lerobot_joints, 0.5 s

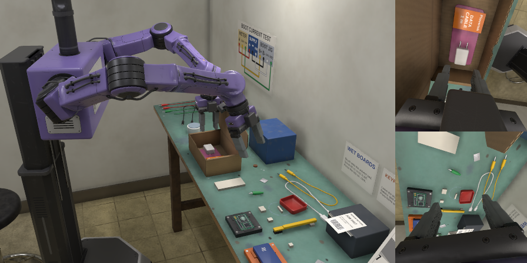R joints 122 33 47 85 81 71 -108, 641 -236 183, 34 -11 -93, 70 69 18, 78. L joints 104 20 69 87 -49 -89 14, 522 44 121, 0 -1 -100, -96 -27 0, 43. Torso joints 735. Base. Camera 444 -1313 779, 2 89 -45, 100 -3 -1
{"right_j1.pos": 122.3, "right_j2.pos": 32.9, "right_j3.pos": 47.3, "right_j4.pos": 84.9, "right_j5.pos": 81.3, "right_j6.pos": 70.8, "right_j7.pos": -107.9, "right_grip.pos": 83, "left_j1.pos": 104.0, "left_j2.pos": 20.4, "left_j3.pos": 69.1, "left_j4.pos": 87.2, "left_j5.pos": -49.4, "left_j6.pos": -89.0, "left_j7.pos": 14.3, "left_grip.pos": 46, "t1.pos": 735.3, "forward.pos": 0.0, "left.pos": 0.0, "turn_left.pos": 0.0}

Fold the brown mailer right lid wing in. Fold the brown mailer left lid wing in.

{"right_j1.pos": 109.6, "right_j2.pos": 28.8, "right_j3.pos": 58.6, "right_j4.pos": 59.9, "right_j5.pos": 105.5, "right_j6.pos": 87.3, "right_j7.pos": -123.4, "right_grip.pos": 75, "left_j1.pos": 111.9, "left_j2.pos": 40.4, "left_j3.pos": 73.8, "left_j4.pos": 98.1, "left_j5.pos": -43.4, "left_j6.pos": -91.4, "left_j7.pos": 6.2, "left_grip.pos": 30, "t1.pos": 735.6, "forward.pos": 0.0, "left.pos": 0.0, "turn_left.pos": 0.0}
